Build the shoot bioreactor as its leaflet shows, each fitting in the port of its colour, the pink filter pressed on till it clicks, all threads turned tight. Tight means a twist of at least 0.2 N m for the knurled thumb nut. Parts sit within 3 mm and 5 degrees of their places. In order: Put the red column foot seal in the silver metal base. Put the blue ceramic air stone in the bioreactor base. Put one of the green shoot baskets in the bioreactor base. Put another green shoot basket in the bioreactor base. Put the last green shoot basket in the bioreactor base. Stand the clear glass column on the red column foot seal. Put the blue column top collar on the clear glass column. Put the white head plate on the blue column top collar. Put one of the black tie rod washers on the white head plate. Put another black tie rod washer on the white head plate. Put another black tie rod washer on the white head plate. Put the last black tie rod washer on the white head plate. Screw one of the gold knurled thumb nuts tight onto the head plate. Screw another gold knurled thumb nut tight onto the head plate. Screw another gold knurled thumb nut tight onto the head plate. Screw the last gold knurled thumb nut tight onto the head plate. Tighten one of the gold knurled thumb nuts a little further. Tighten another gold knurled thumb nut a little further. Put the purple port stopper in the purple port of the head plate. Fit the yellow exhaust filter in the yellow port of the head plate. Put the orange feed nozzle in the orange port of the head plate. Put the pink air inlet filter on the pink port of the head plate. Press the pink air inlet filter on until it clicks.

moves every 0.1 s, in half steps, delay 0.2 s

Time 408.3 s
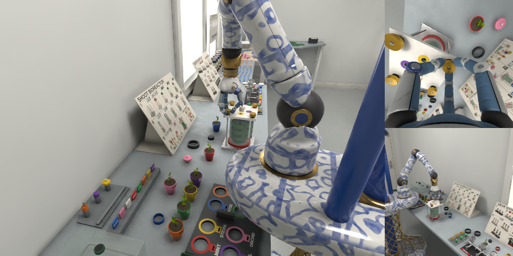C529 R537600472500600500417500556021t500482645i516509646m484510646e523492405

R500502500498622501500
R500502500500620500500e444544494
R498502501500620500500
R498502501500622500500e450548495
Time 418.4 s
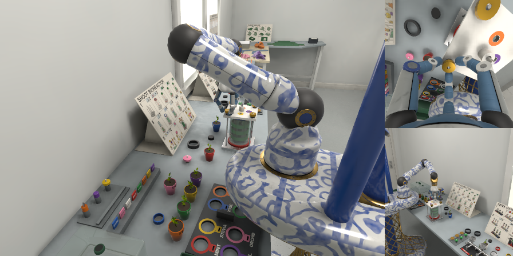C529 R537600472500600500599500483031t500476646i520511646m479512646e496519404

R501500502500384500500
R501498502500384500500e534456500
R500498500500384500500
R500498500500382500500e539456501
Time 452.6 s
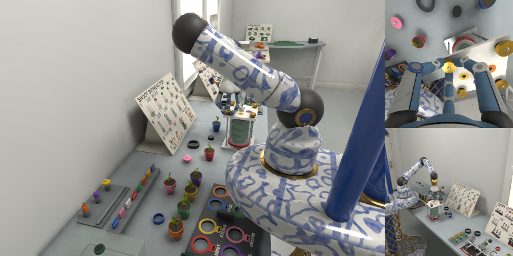C529 R537601472500600501594500533019t500483646i515509646m485509646e498516403

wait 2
Rt500514493i479491489m517487489
Rt500501500i499500500m501500500
Rt500499500i500501500m499500500
Rt500499500i501501500m499500500
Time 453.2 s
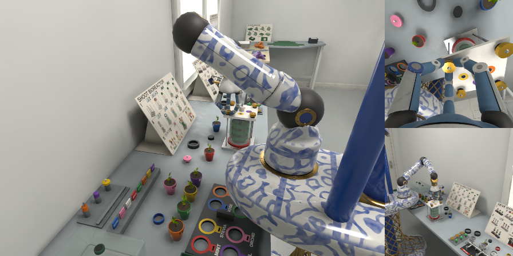C529 R537601472500600501594500535020t500482646i516509646m484510646e498515403

Rt500498499i500501499m498500499
Rt500498499i501502499
Rt500493500i505504500m494502500
Rt500494501i506504500
Rt500496501i504502500
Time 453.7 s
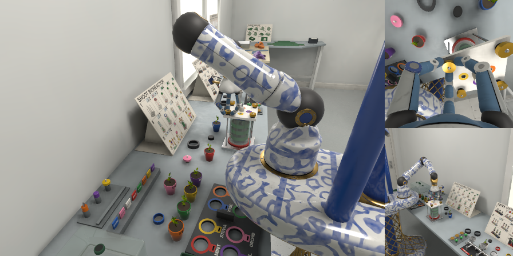C529 R537601472500600501594500534026t500479646i519510646m482511646e498516403

hold
hold
hold
R500474500
R504450498500496500500
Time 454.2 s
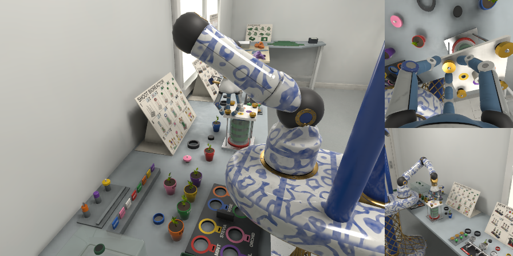C529 R537601472500600501594500534037t500474647i523513646m477513646e498516403

R519434494500480500500
R536434487500460500500e531456486
R550452484499442498500
R558478480499432498500
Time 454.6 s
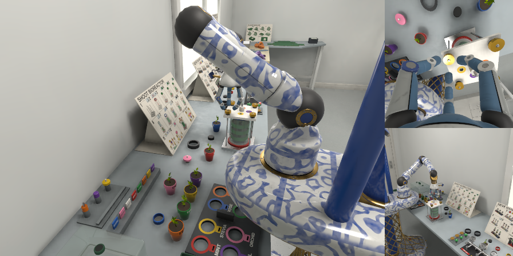C529 R538593471500600501592500540037t500474647i523513646m477513646e501511401

R562494480499430498500
R564500479499430498500
R562506480499432498500e553456505
R554514482499438498500e550464509
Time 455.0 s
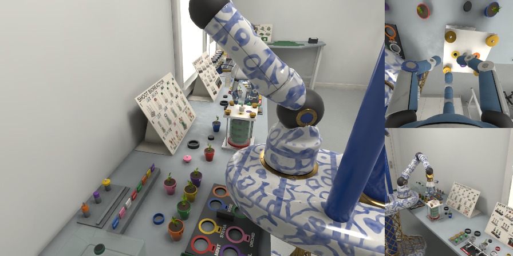C529 R551587467500600501560500580037t500474647i523513646m477513646e513497400

R537526489499456498500e537478514
R521534493500476500500e520490516
R508524498500490500500
R502508499
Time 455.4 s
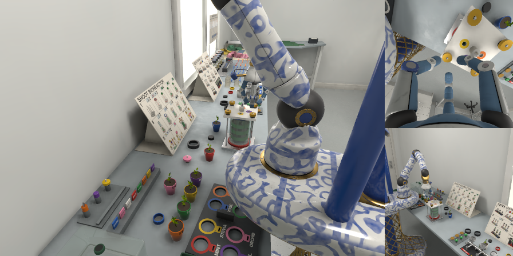C529 R560591463500600500526500597037t500474647i523513646m477513646e522492402

hold
hold
hold
hold
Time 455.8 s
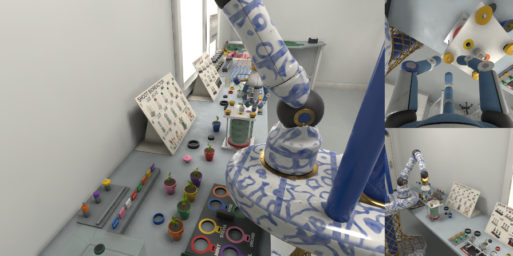C529 R561593463500600500523500597037t500474647i523513646m477513646e522492403

R500500500
R500502500
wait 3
R498512501
R497526499
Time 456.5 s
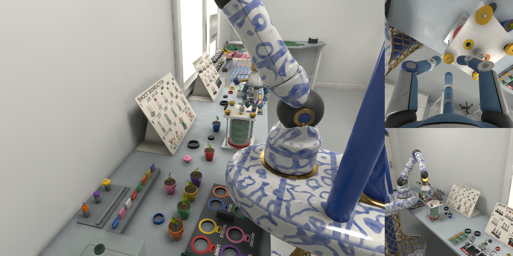C529 R561593463500600500524500597037t500474647i523513646m477513646e522492403

R499532498
R502530499
R500526500
R500520500
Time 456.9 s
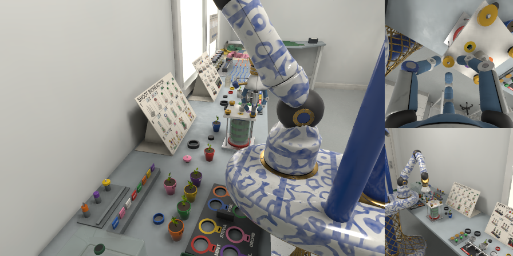C529 R561598463500600500524500597037t500474647i523513646m477513646e522493406

hold
hold
hold
hold
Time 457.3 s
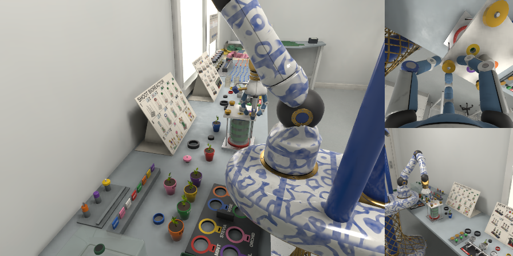C529 R561601463500600500524500597037t500474647i523513646m477513646e522493408

Rt500503500i498499500m502499500
R500500500t500505500i496498500m504498500
Rt500505500m504498500
Rt500505500i496498500m504498500
Rt500505500i496498500m504498500
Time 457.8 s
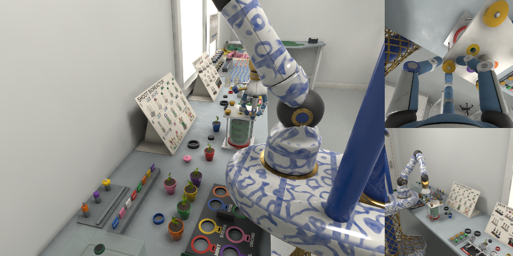C529 R561601463500600500524500597030t500478647i520512646m480511647e522493408

Rt500505500i496498500m504498500
Rt500500499i496498500m504498500
Rt500502499i499499499m502499499
Rt500513494i486492492m514492492
Rt500524488i474485482m527485482
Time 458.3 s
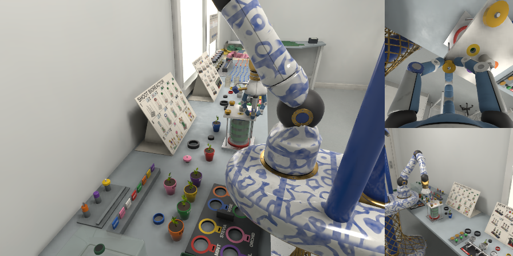C529 R561601463500600500524500597023t500480647i517510647m483510647e522493408

Rt500530482i467481474m534480473
R501498502500506500500
R501498502500514500500
R498498501500516500500m532481474
R498498501502516499500
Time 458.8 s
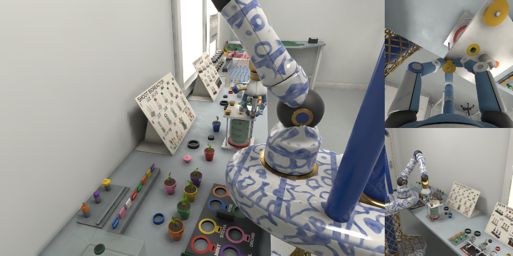C529 R561601463500600500528500596019t500483646i516509645m485509646e521494408

R499498503502518499500
R499498503500518500500
R499498503500518500500
R499498503500516500500m531479474
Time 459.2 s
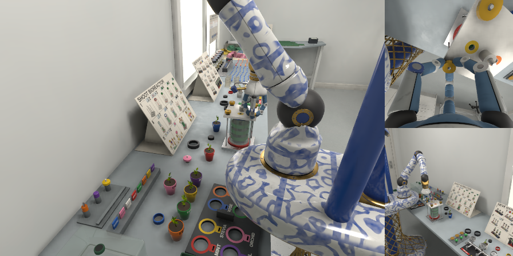C529 R561601463500600500539500592019t500483646i516508645m485510646e519495408

R498498501500516500500e485510501
R499498503500518500500
R499498503500518500500i466484474m530478474
R501498502500518500500
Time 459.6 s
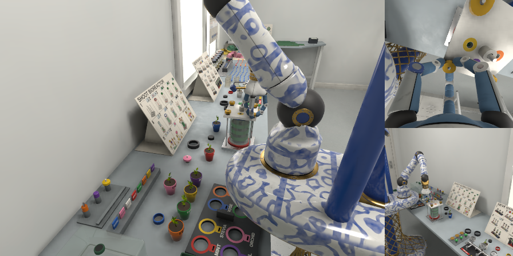C529 R561601463500600500548500588019t500483646i516508645m485510646e518496408

R499498503500518500500
R498498501502516499500
R501498502503512501500
R501498502501510502500
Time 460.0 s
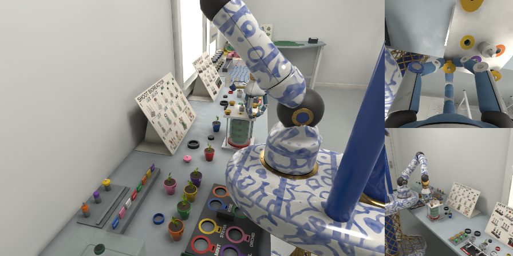C529 R561601463501600500560500580019t500483646i516509645m485510646e515498409

R501498502500508500500
R499498503500506500500
R498498501500506500500
R501498502500506500500
